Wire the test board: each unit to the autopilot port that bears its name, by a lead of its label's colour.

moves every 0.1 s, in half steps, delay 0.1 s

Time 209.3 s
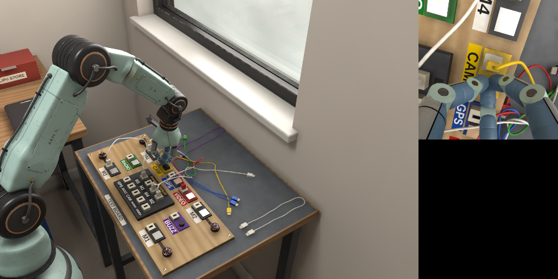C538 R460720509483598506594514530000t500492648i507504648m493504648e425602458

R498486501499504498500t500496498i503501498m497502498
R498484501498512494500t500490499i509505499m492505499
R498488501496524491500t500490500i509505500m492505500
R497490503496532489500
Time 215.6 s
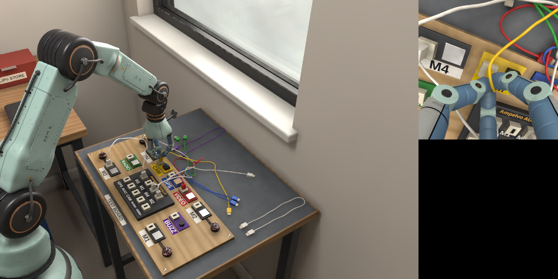C538 R456718513501600500543500410000t500497646i510504647m492504647e418599459

R499518503
R499520503
hold
R499522503
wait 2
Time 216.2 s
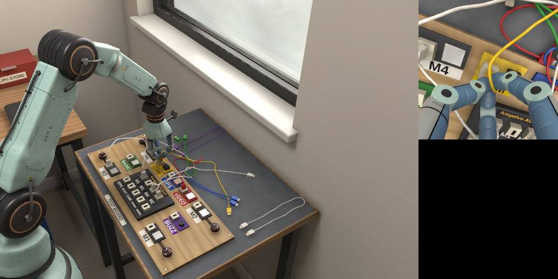C538 R456718513501600500543500410000t500497646i510504647m492504647e418599460

R499520503
R501520504
R500520504
hold
R497520503
R496522501
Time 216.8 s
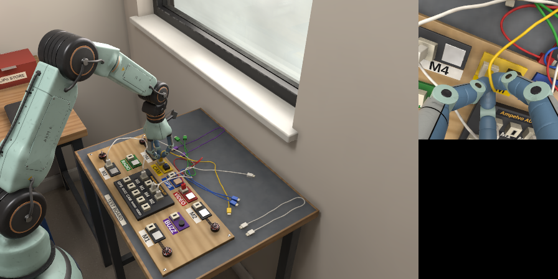C538 R456718514501600500543499410000t500497646i510504647m492504647e418599460

R497520499
R500520500
hold
R501522502
R499522503
hold
